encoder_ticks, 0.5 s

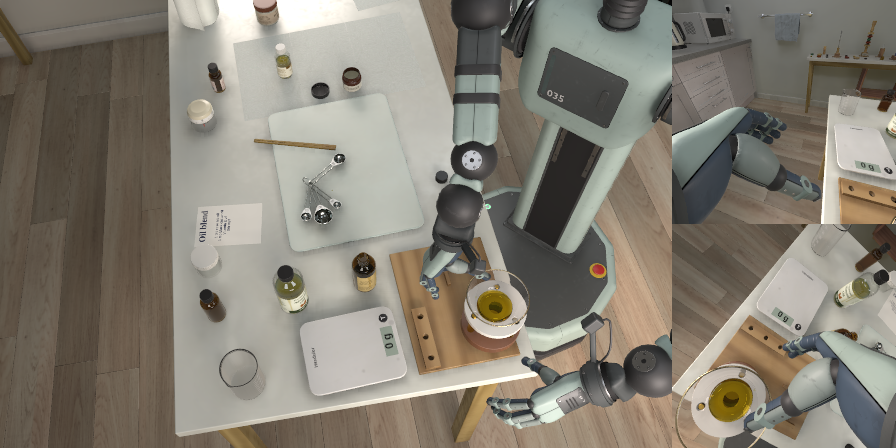R joints 138 -12 26 88 15 -40 72, 517 17 182, -23 52 -82, 54 -64 -55, 81, tips 12 -10 103, 20 89 104, 5 89 105, -9 34 60. L joints 117 47 45 84 6 -21 -19, 626 179 218, -4 -73 -69, -100 6 0, 75, tips 12 5 105, 18 -83 106, 3 -83 106, -10 -83 103. Torso joints 684. Base. Camera 977 201 1196, -36 -37 -86, -63 78 -7
3615,1912,2348,3050,2217,1596,2862,81,12,-10,103,20,89,104,5,89,105,-9,34,60,3376,2579,2560,3005,2113,1805,1834,75,12,5,105,18,-83,106,3,-83,106,-10,-83,103,684,0,0,2048

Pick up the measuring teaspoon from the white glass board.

3628,1918,2336,3076,2205,1614,2826,74,12,-3,104,20,81,105,5,82,105,-9,34,56,3378,2578,2561,3013,2114,1812,1836,71,12,3,105,18,-82,106,3,-82,106,-10,-83,103,684,0,0,2048
